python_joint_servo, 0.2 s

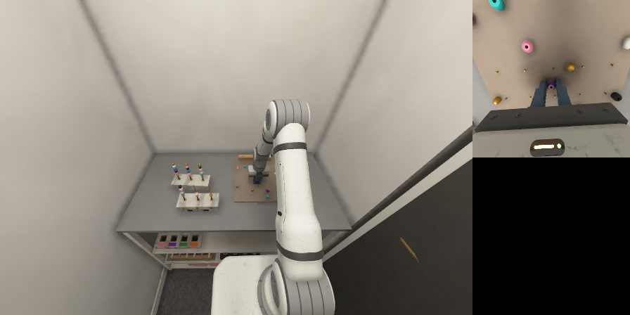R joints -1 45 107 0 28 1, 579 10 872, 0 0 -100, 0 -100 0, 18. Torso joints 581. Base. Camera 6 148 1617, 72 -2 -69, -3 -100 0
arm.servo_j([-0.019, 0.794, 1.863, 0.001, 0.481, 0.016])
arm.gripper.move(0.018)
torso.move(0.581)
base.move(0.000, 0.000, 0.000)

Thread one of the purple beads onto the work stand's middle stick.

arm.servo_j([-0.021, 0.746, 1.870, 0.001, 0.520, 0.018])
arm.gripper.move(0.016)
